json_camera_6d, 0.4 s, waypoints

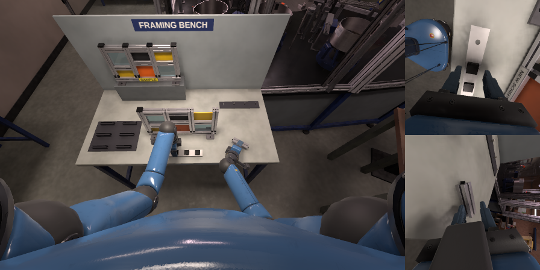R 212 61 958, 44 -37 82, 26 -82 -51, 35. L -156 87 947, 1 51 86, -1 -86 51, 50. Base. Camera 909, 0 -50 -86
{"right": {"position": [0.212, 0.061, 0.958], "rotation": [-0.861, -0.436, 0.263, 0.259, -0.820, -0.510], "gripper": 0.035}, "left": {"position": [-0.156, 0.087, 0.947], "rotation": [-1.000, 0.015, -0.002, -0.014, -0.861, 0.509], "gripper": 0.050}, "base": [0.000, 0.000, 0.000]}

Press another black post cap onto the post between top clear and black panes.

{"right": {"position": [0.215, 0.048, 0.951], "rotation": [-0.857, -0.442, 0.266, 0.367, -0.885, -0.288], "gripper": 0.054}, "left": {"position": [-0.156, 0.099, 0.968], "rotation": [-1.000, 0.012, -0.008, -0.014, -0.864, 0.503], "gripper": 0.018}, "base": [0.000, 0.000, 0.000]}
